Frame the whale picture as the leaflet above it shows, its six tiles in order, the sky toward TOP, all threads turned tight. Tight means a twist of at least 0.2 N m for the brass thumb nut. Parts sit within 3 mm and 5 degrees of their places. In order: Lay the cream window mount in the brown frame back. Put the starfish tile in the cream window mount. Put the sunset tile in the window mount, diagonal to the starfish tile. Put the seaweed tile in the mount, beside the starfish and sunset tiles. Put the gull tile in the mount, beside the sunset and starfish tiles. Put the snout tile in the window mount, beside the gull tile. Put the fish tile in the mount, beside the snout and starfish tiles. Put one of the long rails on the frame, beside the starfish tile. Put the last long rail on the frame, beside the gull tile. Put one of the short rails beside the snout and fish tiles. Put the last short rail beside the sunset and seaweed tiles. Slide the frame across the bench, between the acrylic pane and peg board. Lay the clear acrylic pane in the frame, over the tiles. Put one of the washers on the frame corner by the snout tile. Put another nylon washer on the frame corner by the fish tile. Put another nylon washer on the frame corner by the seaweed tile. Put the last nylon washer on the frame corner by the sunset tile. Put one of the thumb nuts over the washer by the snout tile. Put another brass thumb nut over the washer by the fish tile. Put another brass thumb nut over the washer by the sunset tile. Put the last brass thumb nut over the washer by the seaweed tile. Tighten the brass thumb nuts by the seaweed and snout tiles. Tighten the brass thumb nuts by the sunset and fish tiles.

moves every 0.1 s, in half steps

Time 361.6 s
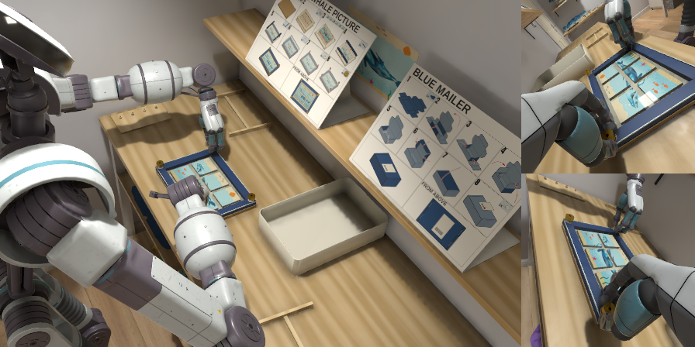C543 R466824540499600499536501593014t522542652i533575654m508576654e500776405 L472825628501600500460501592013t521459652i534425654m509425654e363760607

R500500502501614496500e389600552 L504500501502606502500i498511496m500507497
R500500502499616496500 L504500501502608502500
R500500500499598496500 L504498501502592502500
R498500500499556496500e445536549 L502498500501550504500t503480494i498512496m500508497
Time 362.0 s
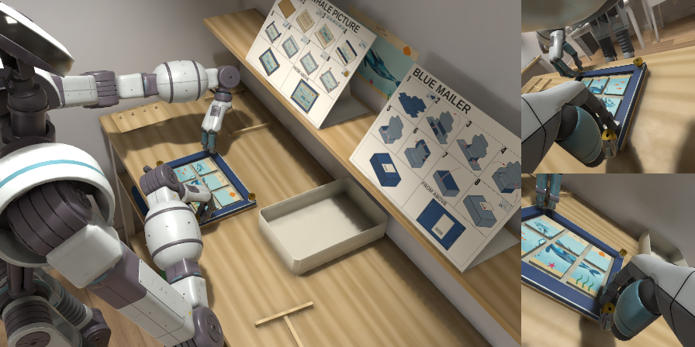C543 R466824540499600501589501545014t521542652i533574654m508576654e477795417 L472825628501600498528501596014t522459652i534425654m509425654e385755608

hold
L500498500504502503500t503479493i497514495m500509496
Lt503481493i497513495m500508496
Lt502488496i498510497m500505498
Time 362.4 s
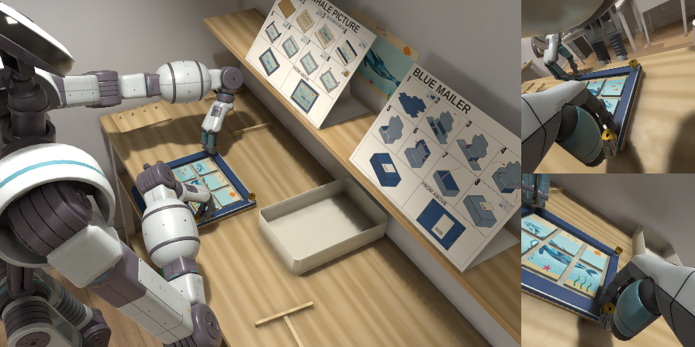C543 R465824540500600500591500542014t521542652i533574654m508576654e475796420 L472825628499600500530501595014t521459652i534425654m509425654e387754608

Rt500514496i499494498m500493497 L500500500500500500500t501493498i499506498m500503499
Rt500502500i500499500m500499500 Lt500498500i500501500m500501500
Rt500499500i500501500m500501500 Lt500499500i500499500m500499500
Lt501500500
Rt500500499i500501500m500501500 Lt500500499i500499500m500499500
Rt500499500 Lt500501500m500499500
Rt500496500i500504500m500504500 Lt500504500i500496500m500496500
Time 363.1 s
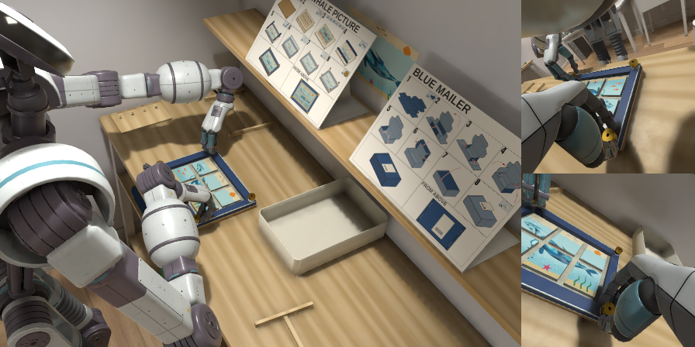C543 R465824540500600500591500542018t522539652i534577654m508578654e475796420 L472825628499600500530501595018t522461653i534422655m509424654e388754607

Rt500493500i499507500m500506500 Lt500507500i499493499m500492500
Ri499508500m501507500 Li499493499m500491500
R500498500t500496500i500505500m501503500 Lt500504500i499497500m500495500
R500498500500484500500t500499501 L500500500500484500500m500499500
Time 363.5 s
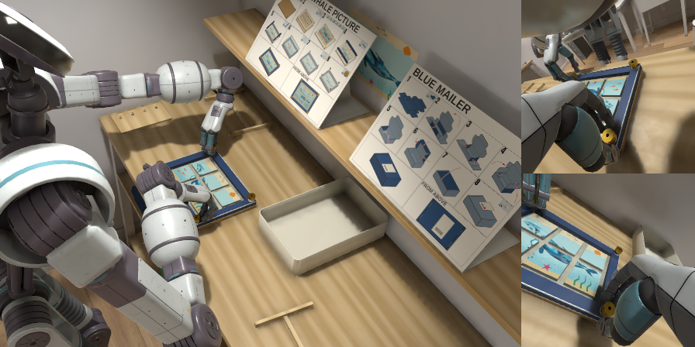C543 R465824540500600500591500542032t521533652i533585654m509585654e475796420 L472825628499600500530501595032t521467653i534416654m509415654e387754607

R502498498500444500500i501499500 L498500500500442500500e448510505
R504500499500408502500 L496498499500408500500m500501500
R505498497500394502500e610412430 L496496501500394500500
R501498496502392502500 L496498499498392498500
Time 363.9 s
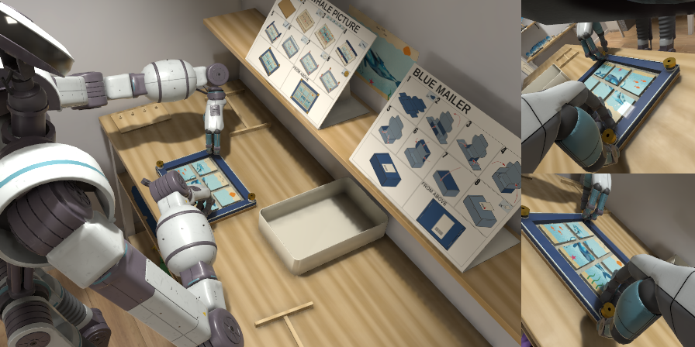C543 R466824540501600499562500578031t521533653i534584654m509584654e492784409 L472825628498600501484499599032t521468653i533416655m509416654e373758608

R502498498501394504500 L496498501498394498500
R504498499501398504500 L496500501498398498500
R504498501501406504500e587396511 L498498500499406496500
R504500501499414506500 L498498498501412496500
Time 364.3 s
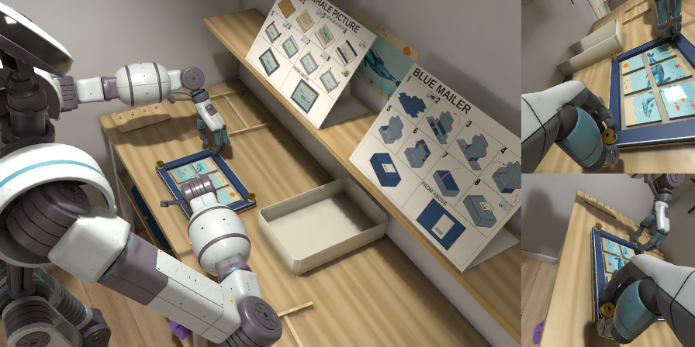C543 R466824539503600500483501599031t521533653i534584654m509584654e511764406 L471825628498600500416498554032t521468653i533416655m509416654e350760606

R506498501499420506500 L500498498501418496500e431530466
R506498501499422504500 L502498498501422496500e454572435
R504498501499422504500 L501502496500422498500e474592418
R502500502499420504500e515474564 L498502498502420498500e483578424
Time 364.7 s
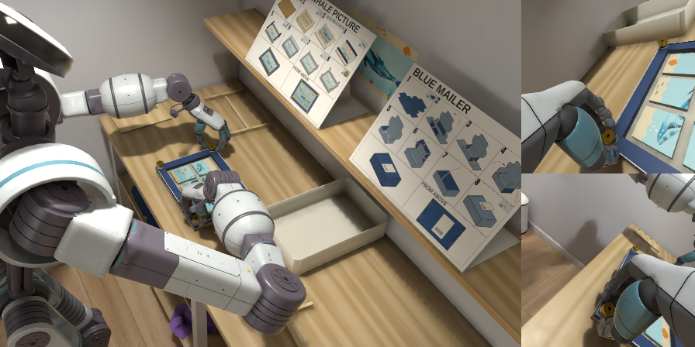C543 R467824539502600500437501577031t521533653i534584654m509584654e521748417 L472825627499600499400499506032t521468653i533416655m509416654e340772595

R503496505500418502500 L500496500502418498500
R500500502498414502500 L500498500502414500500
R500500502498406502500 L500500500502404500500e541580414
R499500504498396502500 L502502498502396500500
